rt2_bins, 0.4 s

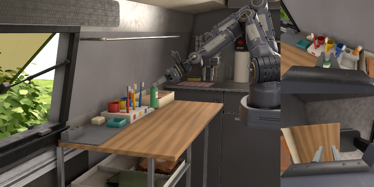R 391 -285 982, 0 0 -100, -100 0 0, 30. L 570 135 993, 80 32 -50, 37 -93 0, 20. Base. Camera 9 1850 1239, 34 -93 -16, -94 -35 0

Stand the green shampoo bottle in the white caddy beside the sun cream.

0 128 128 128 128 128 128 185 132 80 128 128 128 142 221 128 128 128
